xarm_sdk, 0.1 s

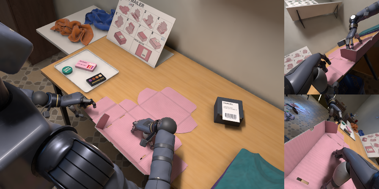R 466 -122 795, 2 3 -100, 21 98 3, 96, tips 15 -13 122, 21 106 124, 3 105 125, -13 107 122, -28 104 102. L 426 160 819, 34 -49 -80, -67 47 -57, 41, tips 15 -8 117, 15 -85 119, 6 -44 75, -10 -40 66, -21 -39 59. Base. Camera -72 -449 1752, 58 37 -73, 57 -82 4
right.set_servo_cartesian([465.6, -121.8, 794.9, 178.0, 0.9, 167.9])
right.set_gripper_position(850)
right.move_thumb(14.7, -12.8, 121.8)
right.move_index(21.1, 106.3, 124.0)
right.move_middle(2.5, 105.1, 125.2)
right.move_ring(-12.5, 106.7, 121.6)
right.move_little(-28.1, 104.4, 102.2)
left.set_servo_cartesian([426.5, 159.8, 819.4, -144.6, -9.8, -131.9])
left.set_gripper_position(364)
left.move_thumb(15.2, -8.3, 117.3)
left.move_index(15.2, -84.9, 118.5)
left.move_middle(6.1, -44.0, 74.5)
left.move_ring(-9.8, -40.0, 66.2)
left.move_little(-21.3, -38.8, 59.4)
base.move(0.0, 0.0, 0.0)

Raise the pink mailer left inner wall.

right.set_servo_cartesian([458.7, -122.5, 784.8, 178.4, 0.2, 168.9])
right.set_gripper_position(772)
right.move_thumb(15.9, -7.3, 123.0)
right.move_index(21.1, 105.6, 124.3)
right.move_middle(4.8, 94.5, 127.1)
right.move_ring(-12.6, 106.7, 121.6)
left.set_servo_cartesian([417.4, 159.2, 818.9, -144.5, -9.8, -131.0])
left.set_gripper_position(362)
left.move_thumb(14.7, -8.7, 117.6)
left.move_index(15.2, -85.1, 118.5)
left.move_middle(6.1, -44.0, 74.6)
left.move_ring(-9.9, -40.0, 66.8)
left.move_little(-21.0, -38.9, 58.6)
